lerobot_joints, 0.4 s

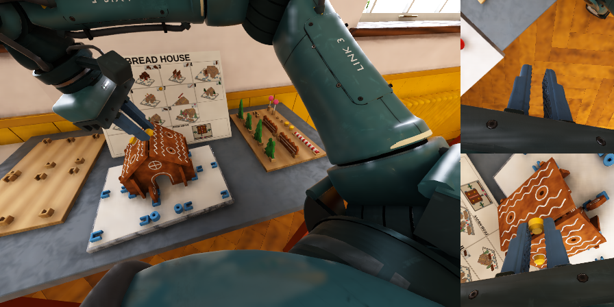R joints 125 7 -101 87 -68 106 -158, 422 -36 182, 12 -36 -92, -77 55 -32, 17. L joints 167 61 -134 93 123 -115 136, 348 390 292, 0 1 -100, -94 -35 0, 15. Torso joints 251. Base. Head -32 43. Camera 100 -45 365, 62 -39 -68, -53 -85 0
{"right_j1.pos": 124.8, "right_j2.pos": 6.9, "right_j3.pos": -100.7, "right_j4.pos": 87.0, "right_j5.pos": -67.6, "right_j6.pos": 105.6, "right_j7.pos": -158.0, "right_grip.pos": 15, "left_j1.pos": 166.7, "left_j2.pos": 60.8, "left_j3.pos": -133.9, "left_j4.pos": 93.4, "left_j5.pos": 123.1, "left_j6.pos": -115.2, "left_j7.pos": 136.4, "left_grip.pos": 13, "t1.pos": 251.0, "forward.pos": 0.0, "left.pos": 0.0, "turn_left.pos": 0.0, "pan.pos": -32.3, "tilt.pos": 42.8}

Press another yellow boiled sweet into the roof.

{"right_j1.pos": 120.2, "right_j2.pos": -4.7, "right_j3.pos": -101.3, "right_j4.pos": 76.8, "right_j5.pos": -69.5, "right_j6.pos": 103.8, "right_j7.pos": -156.5, "right_grip.pos": 12, "left_j1.pos": 166.7, "left_j2.pos": 60.8, "left_j3.pos": -133.9, "left_j4.pos": 93.4, "left_j5.pos": 123.2, "left_j6.pos": -115.2, "left_j7.pos": 136.4, "left_grip.pos": 13, "t1.pos": 251.0, "forward.pos": -0.1, "left.pos": 0.1, "turn_left.pos": 0.0, "pan.pos": -32.2, "tilt.pos": 42.8}
